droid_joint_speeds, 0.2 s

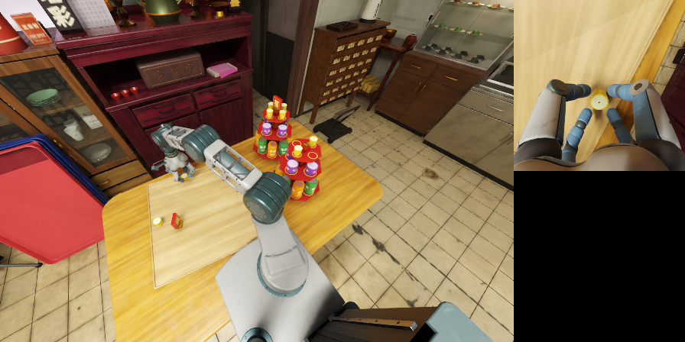R joints 14 -38 66 52 0 62 55, 701 169 802, 0 0 -100, 86 -52 0, 46, tips 0 -33 158, 33 0 157, 0 32 158, -33 0 158. Torso joints 579. Base. Camera 6 124 1545, 54 -32 -78, -51 -86 0

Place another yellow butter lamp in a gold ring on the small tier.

[-0.01, 0.01, 0.07, 0.00, 0.00, -0.08, 0.00, 0.74, 0.000, 0.008, 0.000, -0.007, 0.000, 0.000, 0.000, -0.005, -0.002, 0.005, 0.000, -0.002, 0.000, 0.000, 0.000, 0.00]
